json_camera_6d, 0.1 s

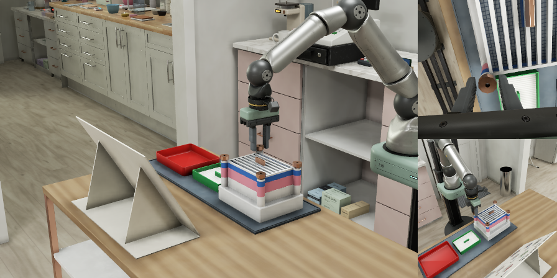R 153 20 1821, 3 95 33, -88 17 -44, 33. Base. Camera 771, -2 -94 -33
{"arm": {"position": [0.153, 0.020, 1.821], "rotation": [0.471, 0.276, -0.838, -0.882, 0.174, -0.438], "gripper": 0.033}, "base": [0.000, 0.000, 0.000]}

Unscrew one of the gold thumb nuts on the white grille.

{"arm": {"position": [0.153, 0.020, 1.821], "rotation": [0.002, 0.325, -0.946, -1.000, 0.023, 0.006], "gripper": 0.033}, "base": [0.000, 0.000, 0.000]}
